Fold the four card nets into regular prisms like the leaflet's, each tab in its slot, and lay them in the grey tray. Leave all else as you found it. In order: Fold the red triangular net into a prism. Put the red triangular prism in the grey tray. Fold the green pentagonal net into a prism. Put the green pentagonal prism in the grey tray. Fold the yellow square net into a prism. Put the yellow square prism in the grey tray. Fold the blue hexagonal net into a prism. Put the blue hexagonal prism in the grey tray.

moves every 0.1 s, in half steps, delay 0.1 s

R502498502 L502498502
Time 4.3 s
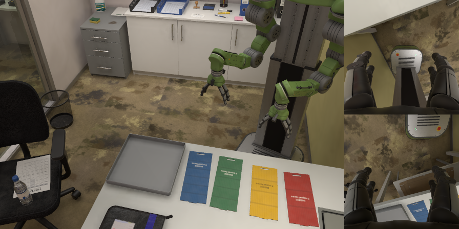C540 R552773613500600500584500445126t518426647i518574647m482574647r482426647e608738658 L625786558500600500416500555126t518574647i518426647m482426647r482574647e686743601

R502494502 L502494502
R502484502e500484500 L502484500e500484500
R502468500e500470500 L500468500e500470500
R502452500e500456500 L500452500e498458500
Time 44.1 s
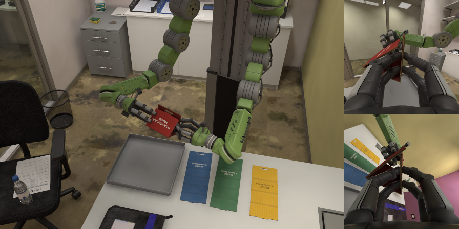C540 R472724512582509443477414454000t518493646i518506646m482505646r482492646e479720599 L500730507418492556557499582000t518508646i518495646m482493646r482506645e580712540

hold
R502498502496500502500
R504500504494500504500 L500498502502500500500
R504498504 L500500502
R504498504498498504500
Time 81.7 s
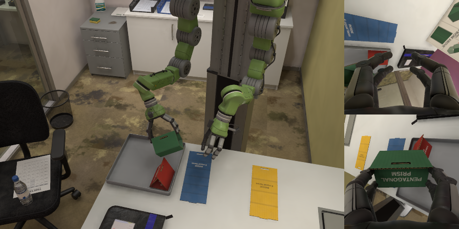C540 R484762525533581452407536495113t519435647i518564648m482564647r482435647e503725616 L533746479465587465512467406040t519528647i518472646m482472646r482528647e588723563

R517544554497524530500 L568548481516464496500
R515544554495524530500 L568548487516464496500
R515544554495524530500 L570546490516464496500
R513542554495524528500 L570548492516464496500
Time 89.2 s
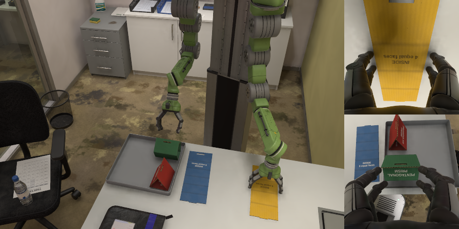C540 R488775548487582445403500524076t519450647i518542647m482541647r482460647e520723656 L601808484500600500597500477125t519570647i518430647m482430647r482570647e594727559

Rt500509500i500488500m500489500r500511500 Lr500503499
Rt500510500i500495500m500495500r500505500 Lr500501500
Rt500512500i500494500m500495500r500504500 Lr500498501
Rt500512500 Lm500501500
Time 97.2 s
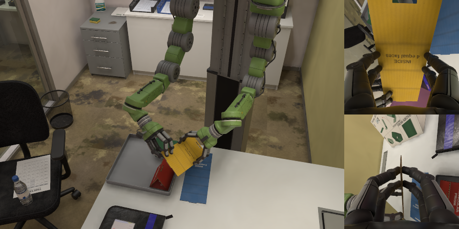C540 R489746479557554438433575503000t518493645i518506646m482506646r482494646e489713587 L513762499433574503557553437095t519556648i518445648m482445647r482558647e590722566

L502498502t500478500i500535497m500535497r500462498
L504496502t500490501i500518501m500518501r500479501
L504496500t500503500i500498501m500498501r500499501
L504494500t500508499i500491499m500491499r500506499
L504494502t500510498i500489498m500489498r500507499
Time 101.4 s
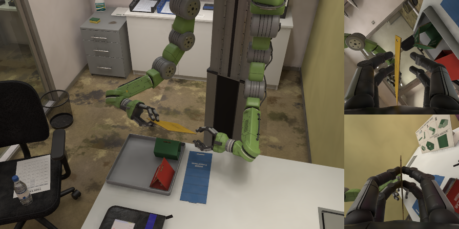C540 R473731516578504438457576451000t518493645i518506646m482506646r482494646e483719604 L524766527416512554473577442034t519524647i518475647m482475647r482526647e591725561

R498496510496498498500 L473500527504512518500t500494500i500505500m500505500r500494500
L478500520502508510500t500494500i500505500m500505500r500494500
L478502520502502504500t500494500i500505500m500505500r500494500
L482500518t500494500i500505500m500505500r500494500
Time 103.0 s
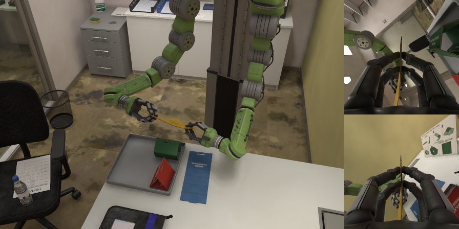C540 R472726519579500439455567441000t518493645i518506646m482506646r482494646e483719605 L514762537420500560465582454000t519504646i518492646m482492646r482505646e589725562

R504454502469498523500 L500446500530500479500
R502456504469498523500 L500446498530500479500
R502458504469500523500 L498446498530500479500
R504458504469500523500 L498448498533500477500
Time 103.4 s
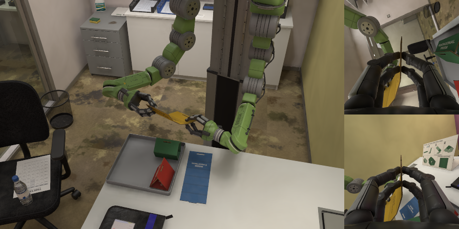C540 R472717519580501439446545429000t518494645i518506646m482506646r482494646e483718605 L514751537420501560479594472000t519504646i518492646m482492646r482505646e590723566

R506460504469500523500 L498448498533500477500
R506460506469498523500 L500450498530502479500
R504462506469498523500 L498450496530502479500
R504464506467500523500 L498452496531500477500r500470480
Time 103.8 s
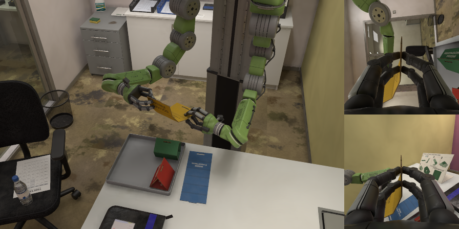C540 R473709520579500439440520422000t518494645i518506646m482506646r482493646e484718605 L513740536421501561495600493000t519504646i518492646m482492646r482504646e591720567

R506468506467500523500 L498454496533500477500
R506472508469500523500 L498458496533500477500
R506476508469500523500 L496458496531500477500
R506478508469500523500 L496460496531500477500
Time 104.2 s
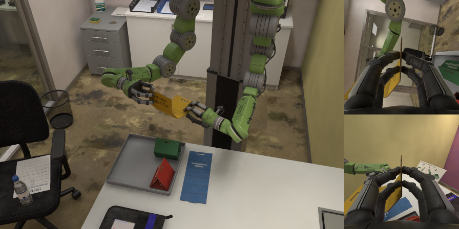C540 R474703521579500439439493421000t518494645i518506646m482506646r482493646e484718606 L512731534421500561512598515000t519504646i518492646m482492646r482504646e591718567

R508480508469498525500 L496464496530500479500
R508484510469498525500 L496468494530500479500
R508488510467500523500 L496470494533500477500
R508494510467500523500 L496472494533500477500
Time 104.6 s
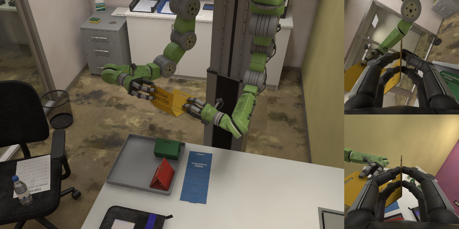C540 R475699522580501439443466425000t518494645i518506646m482506646r482493646e484718606 L511724533421500561527590535000t519504646i518492646m482492646r482504646e590716566

R508496508469500523500 L496474494531500477500
R508500510469498523500 L496478494531500477500
R508502510469498523500 L496482492531500477500
R508506510469500525500 L496486492531500477500
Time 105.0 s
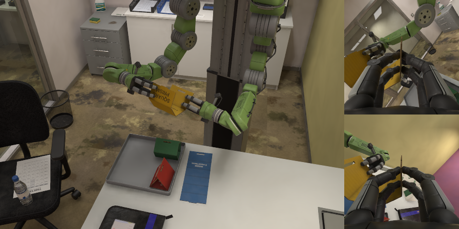C540 R476698524579500439450442435000t518494645i518506646m482506646r482493646e485719607 L510718532421500561541575553000t519504646i518492646m482492646r482504646e590714564

R508508510469500523500 L494486492531500477500
R508510510469500523500 L494488494531500477500
R508508510469498523500 L496488494531500477500
R510508510469498523500 L496488492531500477500
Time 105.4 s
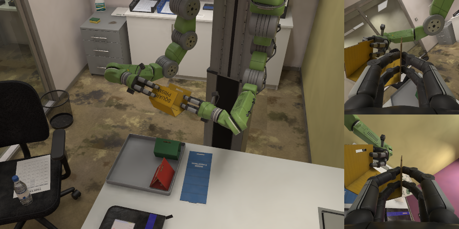C540 R477700526579500439462422450000t518494645i518506646m482506646r482493646e487720609 L508716530421500561552554567000t519504646i518492646m482492646r482504646e589712562

R510510510469498523500 L496488492531500477500r500471481
R508510510469500523500 L494488492531498477500e496486490
R508510512469500523500e506508506 L496488494530498479500e496482490
R508508512469498525500e506510506 L496488494530500479500e494484490
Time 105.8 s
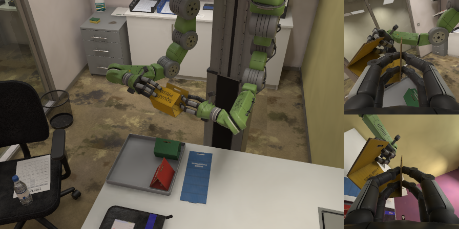C540 R479702527579500439476408468000t518493645i518506646m482506646r482493646e489722610 L507714528421500561558529576000t519504646i518492646m482492646r482504646e588710560

R508508510469498523500e504510504 L496490494530500479500e494490488
R508504510476498519500e504504504 L496492492524500481500e494494490
R508502510482498516500 L496498492518500484500
R506498508486498512500 L498498494512500490500
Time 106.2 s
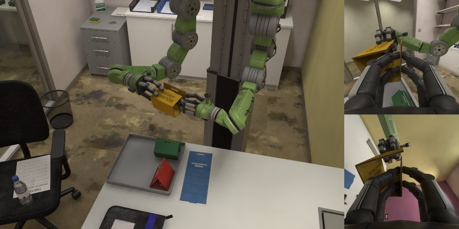C540 R480704529579500439490401487000t518493645i518506646m482506646r482493646e490723612 L506712526421500561561505579000t519504646i518492646m482492646r482504646e587707559

R504498506490500508500 L500498496510500494500
hold
hold
R500500504500498500500t501521487i499468479m499468478r499533479
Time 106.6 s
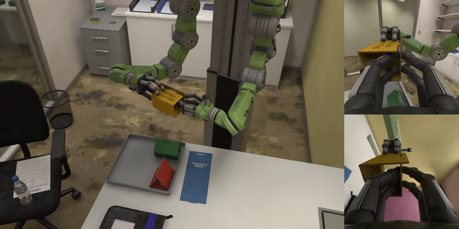C540 R481704530579500439496400495000t518493645i518506646m482506646r482493646e491724613 L505712525421500561561496579000t519504646i518492646m482492646r482504646e586707557

hold
hold
hold
R500500500502498498500 L502500500502500498500
R500500500504498498500 L502500498
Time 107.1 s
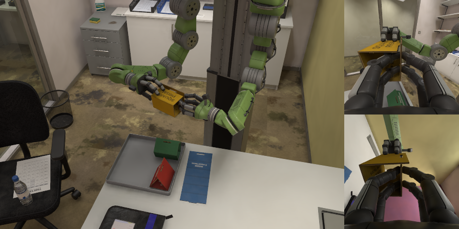C540 R481704530579500439496400495000t519493645i518506646m482506646r482493646e491724613 L505712525421500561561496579000t519504646i518492646m482492646r482505646e586707557

L502500498504500498500
R502498504498500500500 L502500498504500498500
R502498506496500502500 L500498498504500498500
R502498506496500504500 L500498498504500498500
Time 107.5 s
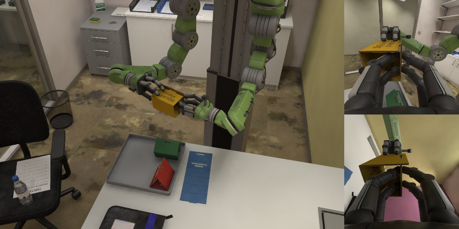C540 R481704530580500439495400494000t519493645i518506646m482506646r482493646e491724612 L505712525421500561561493579000t519504646i518492646m482492646r482505646e586707557

R504498506496498504500 L500500498504498496500
R504498506496498504500 L500500498504498496500
L502500498
Lt500475484m500533478r500472482
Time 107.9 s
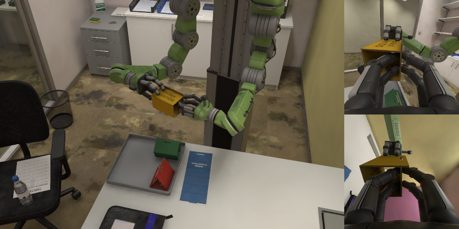C540 R481704531579500439498400496000t519494645i518506646m482505646r482493646e492724613 L504712524421500561560489579000t519505646i518492646m482492646r482504646e586707557

R502498502502498498500 L504498500500500502500
R500498500 L504498502498500502500
R500500500502498498500 L504498502498500502500
hold
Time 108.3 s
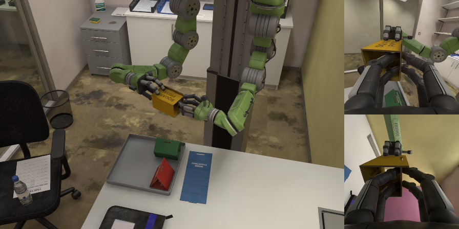C540 R481704530579500439497400496000t519493645i518506646m482506646r482493646e492724613 L504712525421500561561491579000t519505646i518492646m482492646r482505646e586707557

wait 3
Lt500487493i500517491m500518491r500485492
Lt500499500i500501500m500501500r500499500
Lt500501500i500499500m500499500r500501500
Lt500501500i500499500m500499500r500501500
Lt500501499i500499499m500499499r500501499
Lt500502499i500498499m500498499r500502499
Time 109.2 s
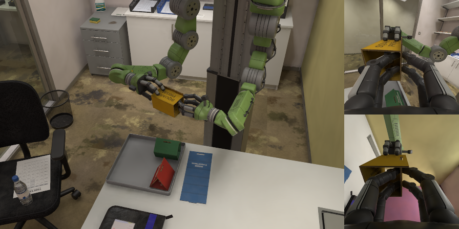C540 R481704530579500439497400495000t519493645i518506646m482506646r482493646e491724613 L504712525421500561561491579001t519507647i518490647m482490647r482507647e586707557

Lt500510499i500491500m500491500r500510500
Lt500513499i500490500m500490500r500513500
L502500502t500510501i500493501m500493501r500510501
Lt500504500
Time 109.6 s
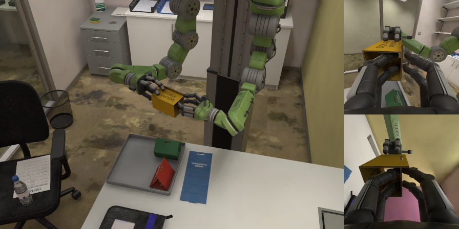C540 R481704530580500439497400495000t519493645i518506646m482506646r482493646e491724613 L504712524421500561561491579016t519515646i518484646m482484646r482514646e586707557

Lr500501500
Lt500499500
hold
L504500500
L512500492
L526502483
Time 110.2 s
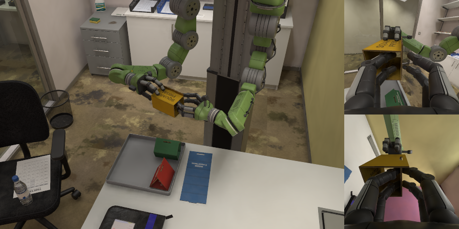C540 R481704530580500440497400495000t519493645i518506646m482506646r482493646e491724612 L505712524421500561561491579022t519519647i518481647m482481647r482519646e586707557

L537502475
L543500471
R496506500502504500500 L535502475502500496500
R486522496504512502500t500521487m500468479 L520510486504498488500
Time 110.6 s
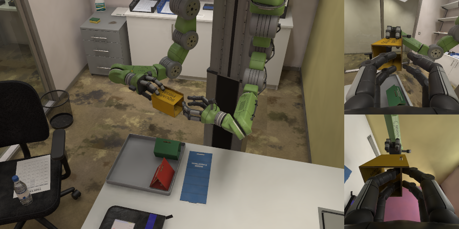C540 R481704530580500439497400495000t519493645i518506646m482506646r482493646e491724612 L512712519420500561560491579022t519519647i518481647m482481647r482519646e587706554

R474540491508522504500 L508520498508498480500
R462556489510528504500 L506526500511496470500
R456564487512534506500 L506532500513494466500
R454568483512536506500 L506534498513494464500
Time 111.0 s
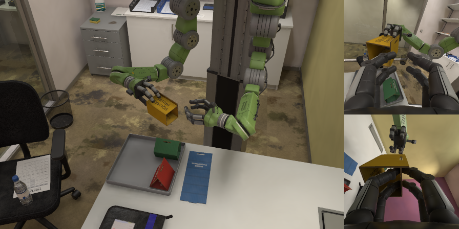C540 R474714528569506428498401490000t519494645i518506646m482506646r482493646e493725615 L514717517420509559556476579022t519519647i518481647m482481647r482519646e587705554

R454570483512536508500 L506534498515494464500
R456570481512536508500 L508534496513496462500
R456570481514538506500 L508534496513496464500
R454568483514538506500 L506534496513494464500
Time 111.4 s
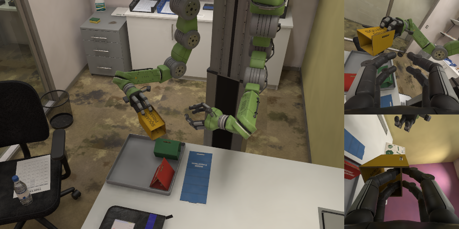C540 R464728523549515414499402482000t519494645i518506646m482506646r482493646e497727618 L515725516422523558544455578022t519519647i518481647m482481647r482519646e587704554

R454570483514538508500 L506534498513494464500
R454568483512536508500 L506534498513494464500
R456570481512536506500 L506534498513492464500
R456568481512538506500 L506536498511490462500
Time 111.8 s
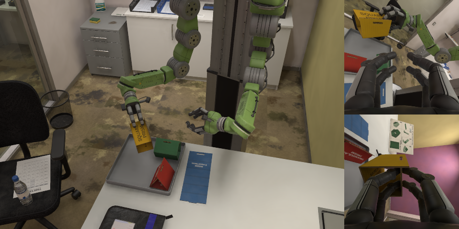C540 R454743519526525407498404474000t519494645i518506646m482506646r482493646e501728620 L516733516427536558528438574022t519519647i518481647m482481647r482519646e586703553

R456570481514538508500 L506536498509490462500
R456568481514538508500 L506536498509488464500
R456568481514536508500 L506538496507486466500
R454568481512536506500 L506538498507486466500
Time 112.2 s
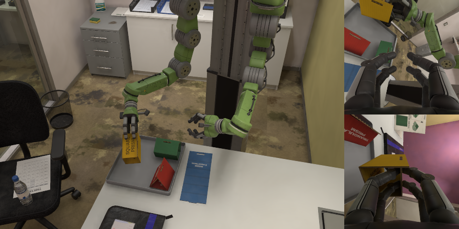C540 R444757514501534406495406466000t519494645i518506646m482506646r482493646e504729621 L517741515434550555504429570022t519519647i518481647m482481647r482519646e586702552

R460562481510534506500 L506538498505484464500
R468550485510528506500 L508538498503482464500
R480532492506520504500 L508538498501482466500
L506538498501482466500
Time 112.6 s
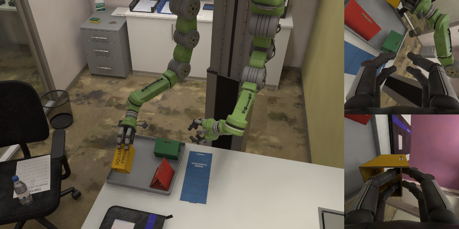C540 R436769511481540410491408461000t519494645i518506646m482506646r482493646e503730620 L519750514442564550478428566022t519519647i518481647m482481647r482519646e585703553

R500502500 L506538498501482466500
L506538498499482466500
L506540498499480466500
L506540498497478468500
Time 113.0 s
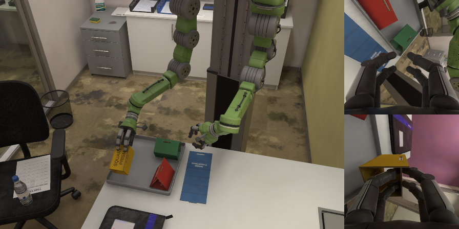C540 R435770510478540411490409461000t519494645i518506646m482506646r482493646e503730619 L520758513453576544454436561022t519519647i518481647m482481647r482519646e584703554

L506538498497480472500
L504530498497484476500
L504520500496490484500
hold
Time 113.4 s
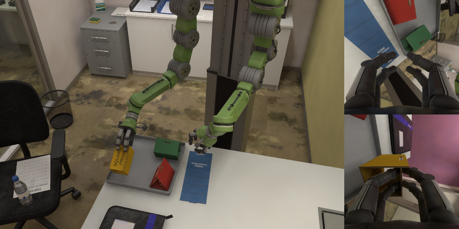C540 R435770510478540411490409461000t519494645i518506646m482506646r482493646e503730619 L521766512463585538435447555022t519519647i518481647m482481647r482519646e583704555

L502502502
hold
hold
R500514500t499517491i500474485m500475485r500527484 Lt500506500i500495500m500495500r500506500
R500530500500502500500t499513493i500479489m500480489r500522488 Lt500511500i500489500m500489500r500511500
